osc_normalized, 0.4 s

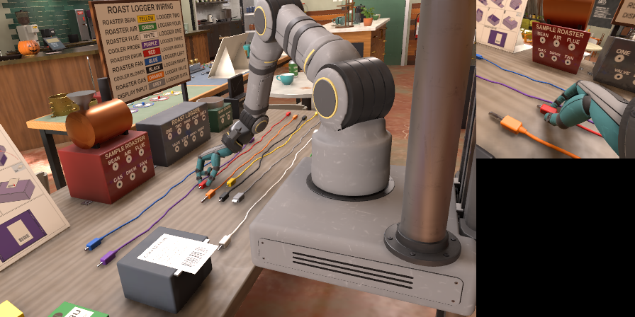R 471 -160 14, 0 57 -82, 100 0 0, 3, tips 13 29 104, 13 52 105, 5 37 62. Base. Camera -48 617 448, 43 -82 -37, -90 -44 -8

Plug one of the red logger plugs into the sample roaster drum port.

[0.019, 0.014, 0.307, 0.011, -0.022, -0.070, 1.00, 0.003, 0.036, -0.016, 0.005, -0.034, -0.017, 0.000, 0.001, -0.022, 0.000, 0.000, 0.000]
